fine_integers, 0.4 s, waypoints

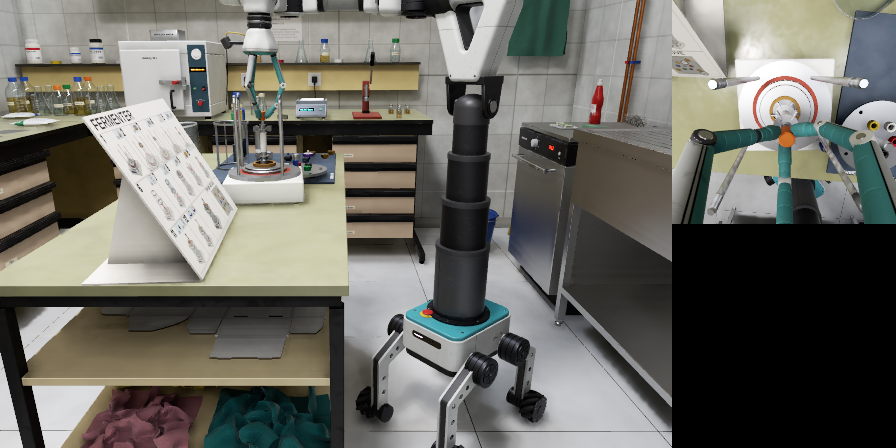R 538 -258 1036, 2 -2 -100, -90 -43 -1, 11, tips 0 -10 198, 12 8 199, -10 7 199. Base. Camera 1223 870 1157, -61 -74 -30, -77 64 0
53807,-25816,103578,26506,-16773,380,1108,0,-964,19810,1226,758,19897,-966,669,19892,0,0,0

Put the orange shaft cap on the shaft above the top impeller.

53815,-25832,103272,26514,-16775,389,41,100,237,19404,-1140,-391,18813,1316,-171,18985,0,-4,0
